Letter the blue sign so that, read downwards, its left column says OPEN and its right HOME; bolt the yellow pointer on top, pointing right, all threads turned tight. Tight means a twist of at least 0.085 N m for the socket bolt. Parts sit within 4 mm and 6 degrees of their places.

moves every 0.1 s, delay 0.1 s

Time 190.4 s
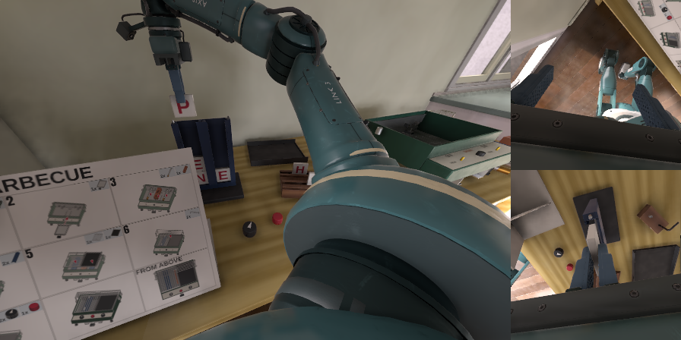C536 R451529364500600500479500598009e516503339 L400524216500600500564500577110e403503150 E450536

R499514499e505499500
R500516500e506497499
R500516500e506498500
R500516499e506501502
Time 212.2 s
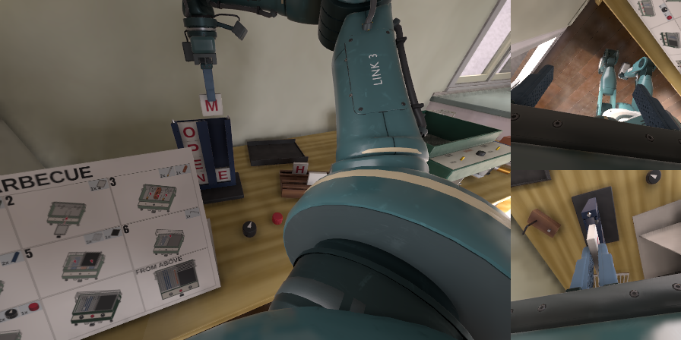C536 R470528368500600500522500402009e534489331 L400524216500600500564500577110e403503150 E450536

R503509503
R502514502500499500500
R501516501
R500517500
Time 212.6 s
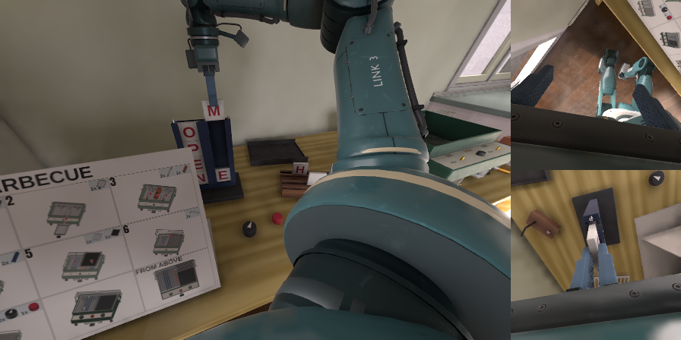C536 R470533369500600500523500403009e535490332 L400524216500600500564500577110e403503150 E450536

R500517500
R500515500
R500512500
hold
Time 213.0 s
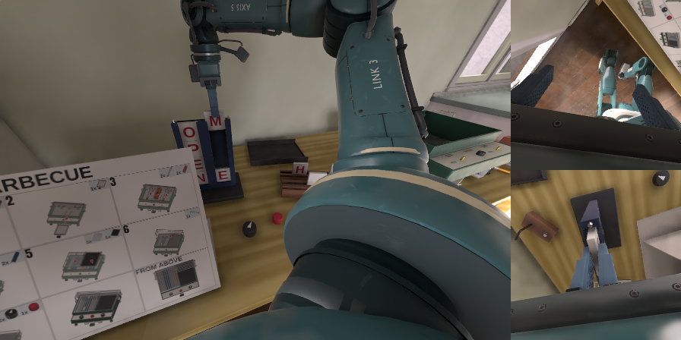C536 R470540369500600500523500403009e536491333 L400524216500600500564500577110e403503150 E450536

R500502500
hold
hold
R500500500500500500517
hold
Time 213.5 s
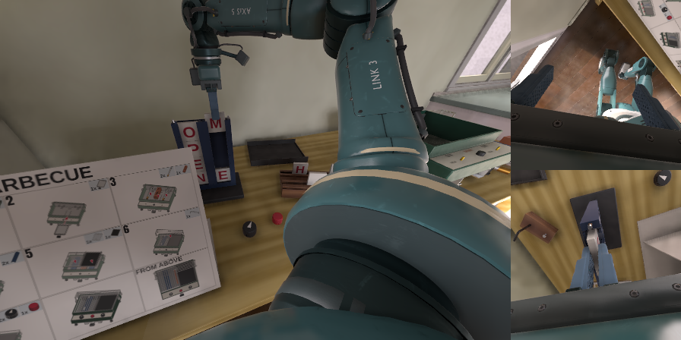C536 R470541369500600500523500403009e537492334 L400524216500600500564500577110e403503150 E450536

R500499500
hold
R500499500
R500494500
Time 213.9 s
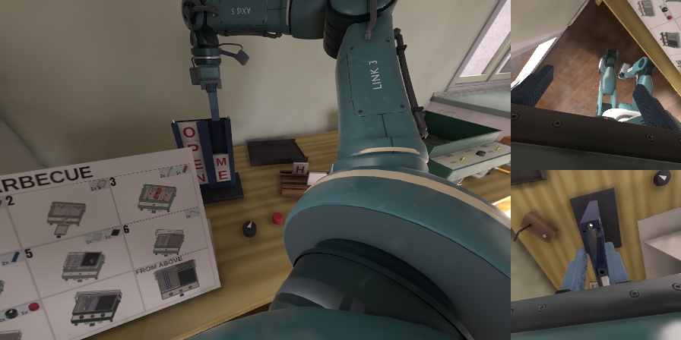C536 R470541369500600500523500403026e537492334 L400524216500600500564500577110e403503150 E450536

R502487500500498500500
R509480501500492500500
R519478502500485500500
R533486503500479500500e528508503
